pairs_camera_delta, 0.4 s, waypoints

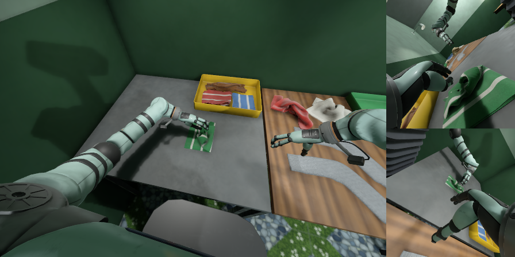R 338 74 501, 3 58 81, -92 -30 25, 81, tips 13 -10 103, 18 89 104, 4 90 105. L 26 4 673, 52 59 62, -82 16 55, 17, tips 15 -54 96, 17 -84 105, 3 -84 105. Base. Head 14 49. Camera 1382, -3 -58 -81

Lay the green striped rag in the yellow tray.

R: position x=+0 y=+0 z=+0 thumb thumb_x=+0 thumb_y=+0 thumb_z=+0 index index_x=+0 index_y=+0 index_z=+0 middle middle_x=+0 middle_y=+0 middle_z=+0 | L: position x=-20 y=-65 z=-14 rotation rx=+3.3 ry=-12.6 rz=+9.0 grip=-1 thumb thumb_x=+0 thumb_y=+0 thumb_z=+0 index index_x=+0 index_y=+0 index_z=+0 middle middle_x=+0 middle_y=+0 middle_z=+0 | base forward=+0 left=+0 turn_left=+0.0 | head pan=-0.1 tilt=+0.0
